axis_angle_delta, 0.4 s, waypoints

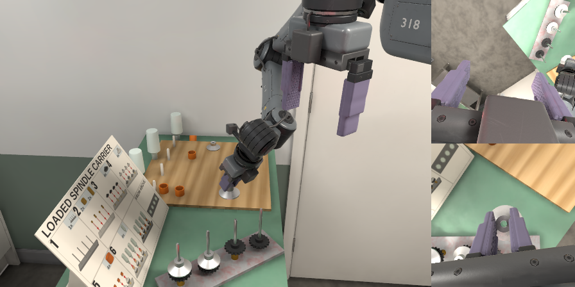R 301 -351 183, 5 -50 -86, -99 -10 0, 21. L 392 -3 538, 0 0 -100, 0 -100 0, 94. Base. Camera 757 310 738, -47 -74 -47, -84 54 -1

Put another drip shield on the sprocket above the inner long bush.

right position: 4.0 8.2 1.5; rotation: 0.06 0.01 1.00 6.7; gripper: 1.2
left position: 0.0 0.0 0.0; rotation: -0.92 0.39 -0.05 0.1
base: 0.0 0.0 0.0
